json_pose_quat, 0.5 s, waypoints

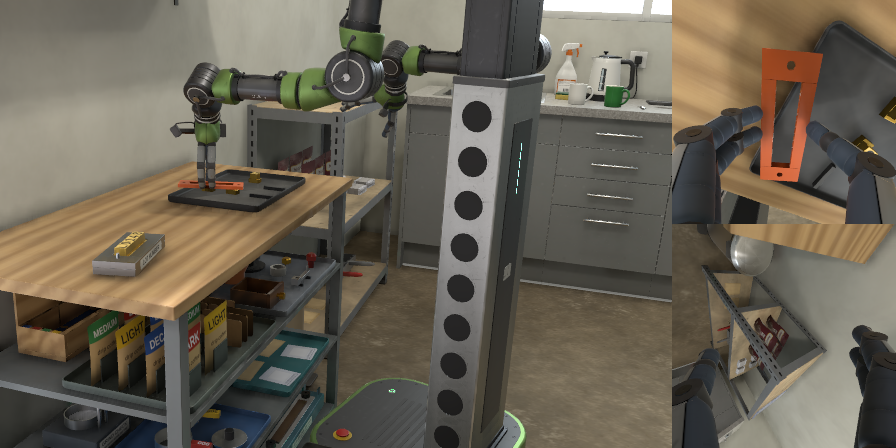R 370 -296 167, 75 -19 -64, 61 58 54, 126, tips 0 -75 146, 12 74 147, -12 74 147. L 479 254 68, -2 2 -100, 60 -80 -3, 42, tips 0 31 145, 12 -29 147, -12 -29 147. Base. Camera -626 1486 450, 50 -82 -28, -85 -53 4
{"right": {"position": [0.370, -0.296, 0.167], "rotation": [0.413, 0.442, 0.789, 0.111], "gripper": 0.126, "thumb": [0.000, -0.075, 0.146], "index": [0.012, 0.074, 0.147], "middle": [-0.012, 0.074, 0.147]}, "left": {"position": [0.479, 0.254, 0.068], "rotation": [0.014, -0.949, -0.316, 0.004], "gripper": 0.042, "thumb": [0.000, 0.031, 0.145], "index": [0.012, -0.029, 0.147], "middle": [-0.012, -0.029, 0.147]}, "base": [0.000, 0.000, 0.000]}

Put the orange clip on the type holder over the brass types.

{"right": {"position": [0.370, -0.295, 0.167]}, "left": {"position": [0.413, 0.424, 0.072], "rotation": [0.035, -0.805, -0.592, 0.025], "gripper": 0.028, "thumb": [0.000, 0.020, 0.143], "index": [0.012, -0.020, 0.145], "middle": [-0.012, -0.020, 0.145]}}
